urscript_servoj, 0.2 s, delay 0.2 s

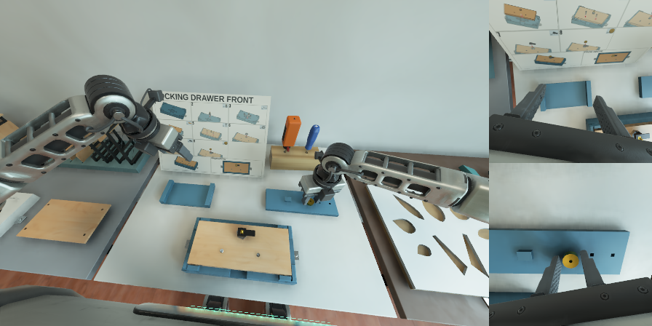R joints 60 46 -85 104 -115 78 45, 401 -192 33, 0 0 -100, 24 -97 0, 33. L joints 44 57 -40 124 -118 93 35, 426 234 197, 33 -10 -94, -29 -96 0, 80. Torso joints 463. Base. Camera 117 7 532, 65 6 -76, 9 -100 0
servoj([1.0446, 0.8072, -1.4879, 1.8104, -2.0003, 1.3696, 0.7926]) # right
rq_move(179) # right
servoj([0.7613, 0.9901, -0.7006, 2.1652, -2.0519, 1.6267, 0.6052]) # left
rq_move(71) # left
set_torso([0.463])
set_base([0.000, 0.000, 0.0000])

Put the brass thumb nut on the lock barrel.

servoj([1.0393, 0.8110, -1.4859, 1.8075, -1.9981, 1.3587, 0.7852]) # right
rq_move(255) # right
set_base([0.000, 0.000, 0.0001])
